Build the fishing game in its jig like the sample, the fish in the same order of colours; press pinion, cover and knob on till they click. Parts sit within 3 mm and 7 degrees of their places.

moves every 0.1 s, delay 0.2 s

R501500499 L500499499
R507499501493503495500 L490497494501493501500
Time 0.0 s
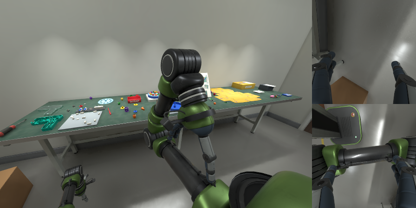C525 R522557299500600500454500589126t500425646i512574647m488574647e500581341 L372713352478588543540548422126t500575645i512426647m488426647e416637266 E473525

R516499503481507487500 L473494485503483502500
R524498506470511481500 L460492476505475503500
R529495507465512478500 L455491470506471503500
R530491508464512477500 L455489466506469503500
R531487509463511476500 L457488463506469503500
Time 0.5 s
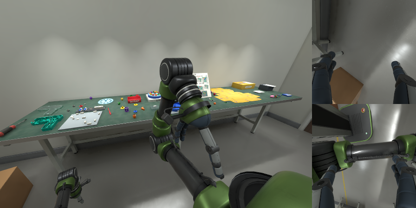C525 R530556300517594470467534588126t500425646i512574647m488574647e510594343 L360711345465585539557553437126t500575645i512426647m488426647e414641261 E473525

R531484512463510476500 L460489460505469502500
R531481515462508477500 L462489458505469502500
R531479519462506478500 L465488457505469501500
R532477523462504478500 L467488454506469501500
R533476529461502478500 L470488452506468501500
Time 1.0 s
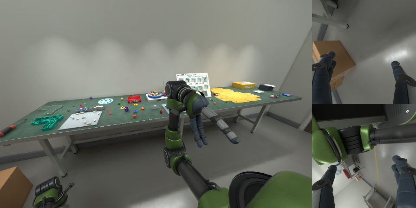C525 R543548305537552423500583556126t500425646i512574647m488574647e527617338 L342706327447581525577558474126t500575645i512426647m488426647e412647250 E473525

R535477534460499479500 L473488450506468501500
R537478541459496481500 L477488449506468500500
R538481546459494483500 L480487449506469500500
R539485551460491486500 L484488448506469499500
R540491555460488488500 L487488447506469499500
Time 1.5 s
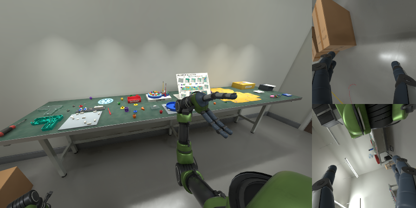C525 R559537321545487412529596500126t500425646i512574647m488574647e541635327 L331700305440580505579559518126t500575645i512426647m488426647e413652240 E473525

R541498557461486491500 L491488447507468499500
R541504558463484494500 L494488447507468498500
R540511558465483498500 L498487448507469498500
R539517557466483500500 L500487448508469498500
R538524555467482503500 L504488449508469497500
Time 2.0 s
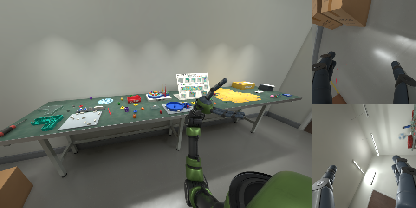C525 R576535347555437445547577457126t500425646i512574647m488574647e549647312 L327695281444582485562553558126t500575645i512426647m488426647e416656230 E473525

R537529552469482505500 L507487450508469497500
R535535549470482508500 L510487453509469497500
R534540546471482510500 L513487454509469497500
R532546543472482512500 L516487456509469496500
R530550539474482514500 L518486458510470496500
